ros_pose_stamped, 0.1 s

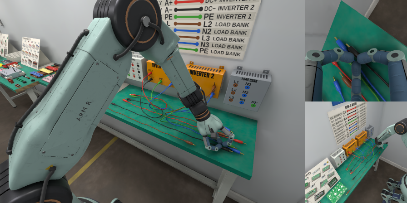R 442 -285 18, 0 -62 -79, -2 79 -62, 7, tips 0 -13 130, 9 6 129, -9 6 129. Camera -2 -275 519, 66 47 -58, 55 -84 -6
pose: {position: {x: 0.4420, y: -0.2853, z: 0.0180}, orientation: {x: 0.008, y: -0.945, z: 0.326, w: 0.001}}
gripper: {position: 0.0071}
thumb: {thumb_x: 0.0000, thumb_y: -0.0130, thumb_z: 0.1303}
index: {index_x: 0.0092, index_y: 0.0055, index_z: 0.1292}
middle: {middle_x: -0.0094, middle_y: 0.0057, middle_z: 0.1291}

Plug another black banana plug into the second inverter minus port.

pose: {position: {x: 0.4429, y: -0.2856, z: 0.0130}, orientation: {x: 0.004, y: -0.945, z: 0.326, w: 0.002}}
gripper: {position: 0.0155}
thumb: {thumb_x: 0.0000, thumb_y: -0.0161, thumb_z: 0.1331}
index: {index_x: 0.0135, index_y: 0.0080, index_z: 0.1330}
middle: {middle_x: -0.0136, middle_y: 0.0082, middle_z: 0.1329}
